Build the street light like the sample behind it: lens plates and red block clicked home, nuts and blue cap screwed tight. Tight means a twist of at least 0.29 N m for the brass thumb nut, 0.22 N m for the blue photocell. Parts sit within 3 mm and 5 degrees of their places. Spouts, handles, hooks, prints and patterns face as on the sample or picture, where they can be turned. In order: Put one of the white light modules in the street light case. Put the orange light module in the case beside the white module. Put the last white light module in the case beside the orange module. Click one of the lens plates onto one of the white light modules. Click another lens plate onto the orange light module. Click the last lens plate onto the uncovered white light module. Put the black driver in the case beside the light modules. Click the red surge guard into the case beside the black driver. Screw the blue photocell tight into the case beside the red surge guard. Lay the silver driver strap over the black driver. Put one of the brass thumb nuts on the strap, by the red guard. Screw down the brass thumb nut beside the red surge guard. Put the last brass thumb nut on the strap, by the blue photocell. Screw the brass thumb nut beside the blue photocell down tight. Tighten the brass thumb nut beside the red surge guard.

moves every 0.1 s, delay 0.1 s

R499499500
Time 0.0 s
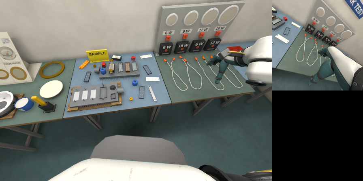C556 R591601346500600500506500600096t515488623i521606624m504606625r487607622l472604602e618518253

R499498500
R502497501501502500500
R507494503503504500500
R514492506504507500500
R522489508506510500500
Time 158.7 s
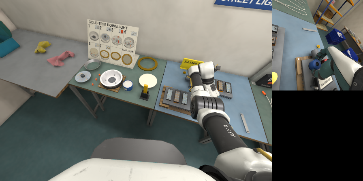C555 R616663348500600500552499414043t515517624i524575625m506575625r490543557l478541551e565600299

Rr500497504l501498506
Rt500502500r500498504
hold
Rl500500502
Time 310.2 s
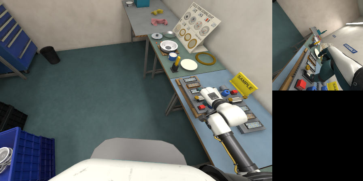C555 R595642340522586545468463587047t515504624i515590625m507543574r490541566l479539560e597612218

hold
hold
hold
hold
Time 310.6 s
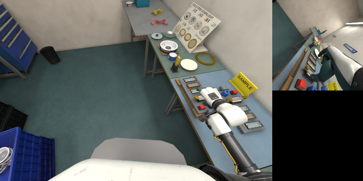C555 R595642339522587545468463587047t515504624i515590625m507543574r490541566l479539560e597612218

hold
hold
hold
hold
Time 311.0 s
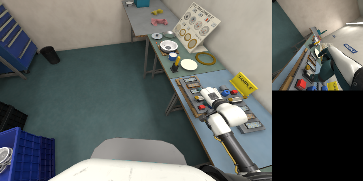C555 R595642339522587545468463587047t515504624i515590625m507543574r490541566l479539560e597612218

done
